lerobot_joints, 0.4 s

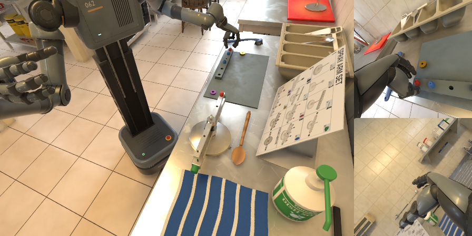R joints 15 23 32 107 -88 58 -143, 547 -280 1349, 30 95 11, 93 -32 18, 96, tips 17 -13 122, 29 106 123, 6 107 125, -18 107 121. L joints -45 31 25 124 16 -64 62, 265 593 918, 8 -5 -100, -41 -91 1, 32, tips 16 -23 123, 26 -71 124, 6 -71 124, -13 -40 66. Torso joints 746. Base. Camera 955 -247 1529, -56 33 -76, 59 80 -9
{"right_j1.pos": 15.0, "right_j2.pos": 22.8, "right_j3.pos": 31.6, "right_j4.pos": 107.3, "right_j5.pos": -87.9, "right_j6.pos": 58.2, "right_j7.pos": -143.0, "right_grip.pos": 100, "right_thumb_x.pos": 16.8, "right_thumb_y.pos": -12.7, "right_thumb_z.pos": 121.9, "right_index_x.pos": 29.1, "right_index_y.pos": 106.0, "right_index_z.pos": 123.5, "right_middle_x.pos": 5.6, "right_middle_y.pos": 107.0, "right_middle_z.pos": 124.6, "right_ring_x.pos": -18.0, "right_ring_y.pos": 106.8, "right_ring_z.pos": 121.1, "left_j1.pos": -45.4, "left_j2.pos": 31.4, "left_j3.pos": 25.0, "left_j4.pos": 123.7, "left_j5.pos": 15.6, "left_j6.pos": -63.9, "left_j7.pos": 62.0, "left_grip.pos": 33, "left_thumb_x.pos": 16.3, "left_thumb_y.pos": -22.6, "left_thumb_z.pos": 123.2, "left_index_x.pos": 25.7, "left_index_y.pos": -70.9, "left_index_z.pos": 124.3, "left_middle_x.pos": 5.6, "left_middle_y.pos": -70.5, "left_middle_z.pos": 124.2, "left_ring_x.pos": -13.1, "left_ring_y.pos": -40.0, "left_ring_z.pos": 66.4, "t1.pos": 745.7, "forward.pos": 0.0, "left.pos": 0.0, "turn_left.pos": 0.0}

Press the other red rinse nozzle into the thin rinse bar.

{"right_j1.pos": 15.0, "right_j2.pos": 22.8, "right_j3.pos": 31.6, "right_j4.pos": 107.3, "right_j5.pos": -87.8, "right_j6.pos": 58.2, "right_j7.pos": -143.1, "right_grip.pos": 100, "right_thumb_x.pos": 16.8, "right_thumb_y.pos": -12.7, "right_thumb_z.pos": 121.9, "right_index_x.pos": 29.1, "right_index_y.pos": 105.9, "right_index_z.pos": 123.5, "right_middle_x.pos": 5.6, "right_middle_y.pos": 107.0, "right_middle_z.pos": 124.6, "right_ring_x.pos": -18.0, "right_ring_y.pos": 106.8, "right_ring_z.pos": 121.1, "left_j1.pos": -44.7, "left_j2.pos": 30.4, "left_j3.pos": 23.5, "left_j4.pos": 121.8, "left_j5.pos": 13.7, "left_j6.pos": -62.4, "left_j7.pos": 62.3, "left_grip.pos": 33, "left_thumb_x.pos": 16.4, "left_thumb_y.pos": -22.3, "left_thumb_z.pos": 123.2, "left_index_x.pos": 26.0, "left_index_y.pos": -70.9, "left_index_z.pos": 124.3, "left_middle_x.pos": 5.6, "left_middle_y.pos": -70.9, "left_middle_z.pos": 124.0, "left_ring_x.pos": -13.1, "left_ring_y.pos": -40.0, "left_ring_z.pos": 66.5, "t1.pos": 745.7, "forward.pos": 0.0, "left.pos": 0.0, "turn_left.pos": 0.0}
